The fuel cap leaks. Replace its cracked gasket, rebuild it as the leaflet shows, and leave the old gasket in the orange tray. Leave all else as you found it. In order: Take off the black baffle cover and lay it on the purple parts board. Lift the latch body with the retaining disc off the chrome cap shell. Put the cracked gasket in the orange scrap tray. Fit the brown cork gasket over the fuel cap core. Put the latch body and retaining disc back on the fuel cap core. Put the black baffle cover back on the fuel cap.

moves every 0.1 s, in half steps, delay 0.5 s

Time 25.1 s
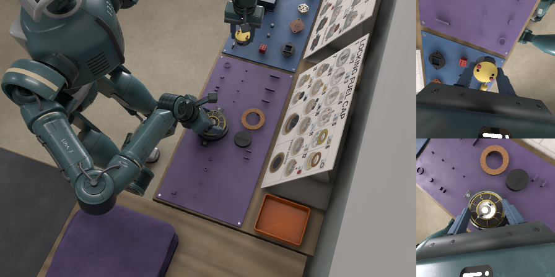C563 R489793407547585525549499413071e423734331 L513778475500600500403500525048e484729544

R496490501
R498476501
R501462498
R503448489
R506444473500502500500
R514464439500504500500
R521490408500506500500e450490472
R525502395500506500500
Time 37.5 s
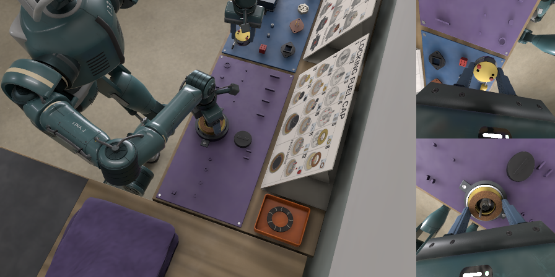C563 R487792406509599505549500413071e438724344 L513778475500600500403500525048e484729544

R498504499495500511500
R498506499496500507500
R500506500
hold
hold
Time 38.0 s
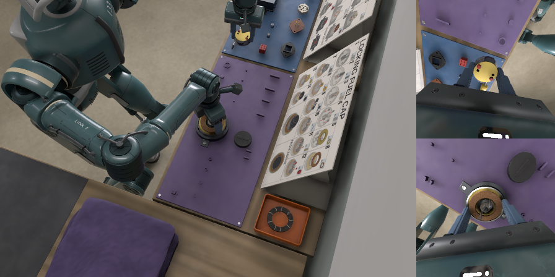C563 R487793407503600502549500413071e440724347 L513778475500600500403500525048e484729544

hold
hold
hold
hold
hold
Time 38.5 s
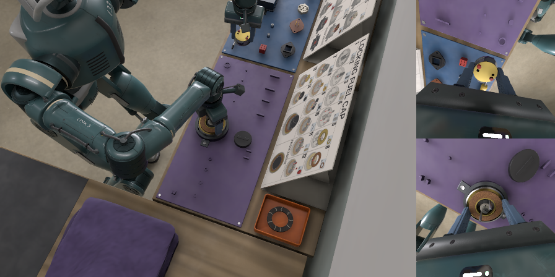C563 R487794407500600500549500413071e441724349 L513778475500600500403500525048e484729544

R498500499500500500510
hold
R500500500
hold
R500494500
R500482500
R500464500 L498498493
R500442500 L493498481
R491440483 L485498460500498500500
R476456453 L475498436501496498500
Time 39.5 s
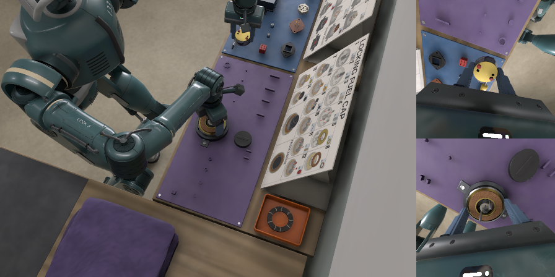C563 R487793407500600500549500413081e441724349 L513778475500600500403500525048e484729544

R465474429e449482447 L467498415501496498500
R459486415 L464498406500496500500
R456494411 L462498403500494500500e532488416
R456496410498500499500 L462498399498494499500
R456496410 L463498399498494499500
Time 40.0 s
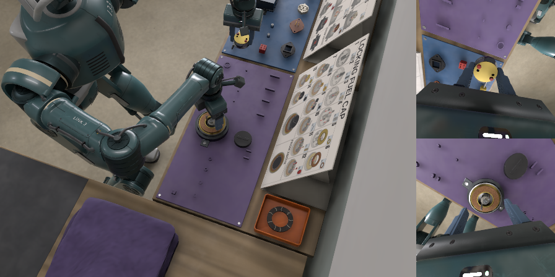C563 R485780402500600500549500413081e437718345 L510778467500600500403500524048e487729538

R456494410e420502453 L463498399500494500500
R457496414e420502459 L463498399500494500500
R462496420 L461498401498494499500
R469498436 L462498405498496499500
R479498458 L467498409498496499500
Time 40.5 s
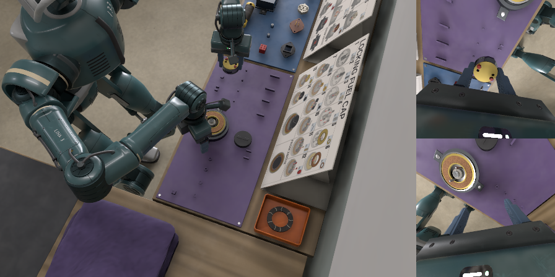C563 R474778381500600500549500413081e417718328 L500778443500600500402500519048e496727515

R490498478 L474502427498496499500
R496500493 L482512455
L492518479500498500500
L498518493
R500500500 L500512500
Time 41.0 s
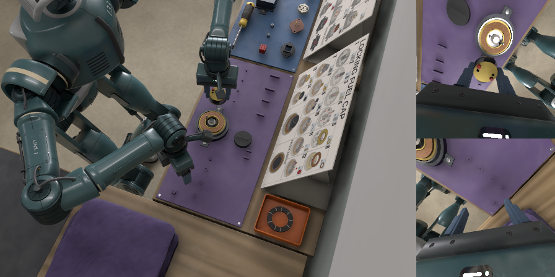C563 R464777360500600500549500413081e400720320 L490778416500600500401500514048e496726488

hold
L500500500
hold
hold
hold
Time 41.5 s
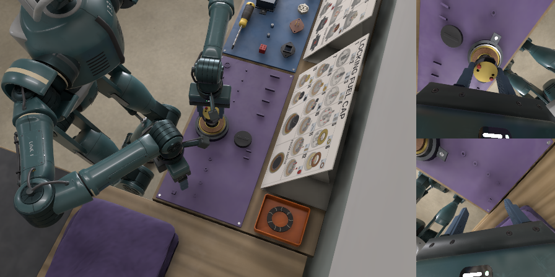C563 R463777358500600500549500413081e399720320 L487782407500600500401500512048e495728482

hold
hold
L499502502
L499506502
L502508501
L500508500
L500508500
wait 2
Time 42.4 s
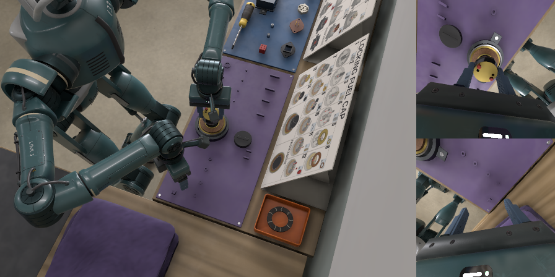C563 R463777358500600500549500413081e399720320 L487783407500600500401500512048e495728482

L500504500
L500498500
L500494500
L500490500
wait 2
L500498500
hold
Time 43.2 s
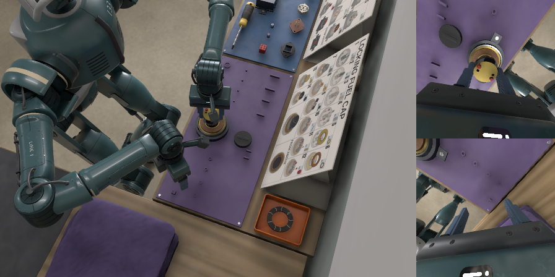C563 R463777358500600500549500413081e399720320 L487783407500600500401500512048e495728482

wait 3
L500502500
L498506499
L498510499
L500510500
hold
hold
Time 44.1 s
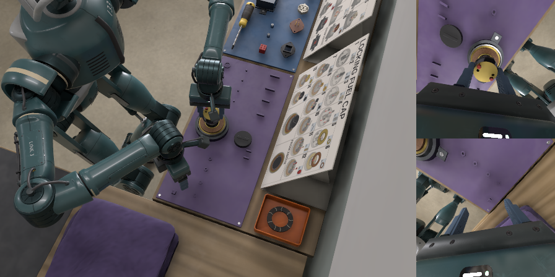C563 R463777358500600500549500413081e399720320 L487782407500600500401500512048e495728482

L500504500
L500500500
L502500501
L502500499
L502500501
hold
L499500504
hold
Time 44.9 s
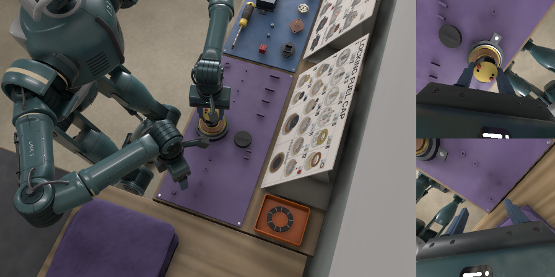C563 R463777358500600500549500413081e399720320 L487783407500600500401500512048e495728482

L498500501
hold
hold
L499500498
L499500496500500500500
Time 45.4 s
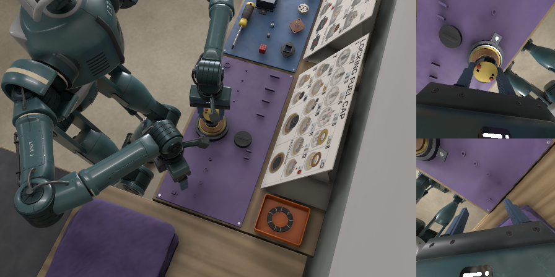C563 R463777358500600500549500413081e399720320 L487783407500600500401500512048e495728482

L501500496
L502500499
L504500501
hold
L499500502
L498504501
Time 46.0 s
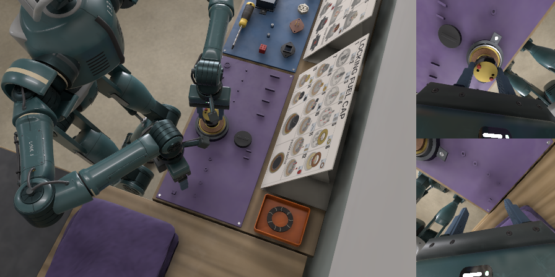C563 R463777358500600500549500413081e399720320 L486783407500600500401500512048e495728481

L499506502
L499508502
hold
hold
L499502502
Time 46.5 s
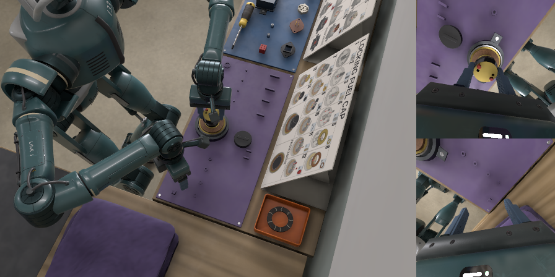C563 R463777358500600500549500413081e399720320 L487783407500600500401500512048e495728482

L499498502
L500494500
L500490500
L498490499
hold
L500498500
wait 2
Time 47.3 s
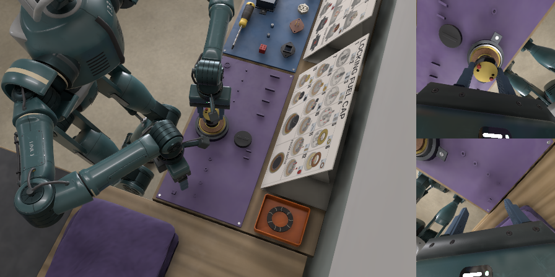C563 R463777358500600500549500413081e399720320 L487782407500600500401500512048e495728482

hold
hold
L501502498
L502508499
L500510500
L500510500
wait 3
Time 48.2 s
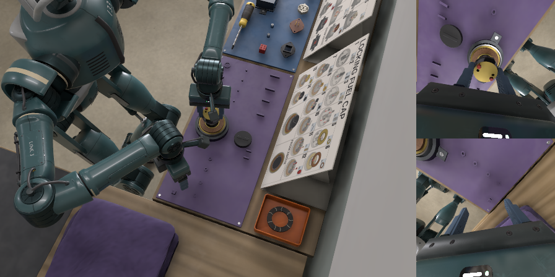C563 R463777358500600500549500413081e399720320 L487782407500600500401500512048e495728482

L500504500
L500500500
hold
L502500501
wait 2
L501500502
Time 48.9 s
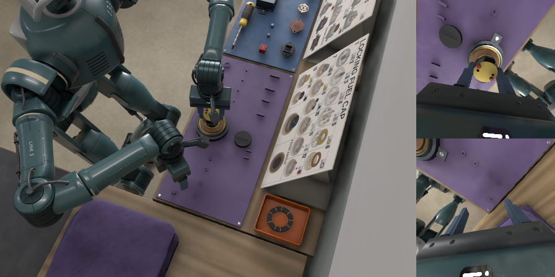C563 R463777358500600500549500413081e399720320 L487783407500600500401500512048e495729481

L499500504
hold
L496500499
hold
L499500498
L501500496
hold
L502500499
